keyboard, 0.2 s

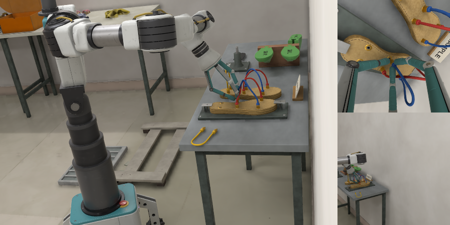R 152 644 1463, 50 86 -10, 84 -51 -16, 11, tips 0 -17 199, 10 2 198, -9 2 197. Base. Camera 1511, -7 42 91, 99 16 0

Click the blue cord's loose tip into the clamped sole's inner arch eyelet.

> f2 x11
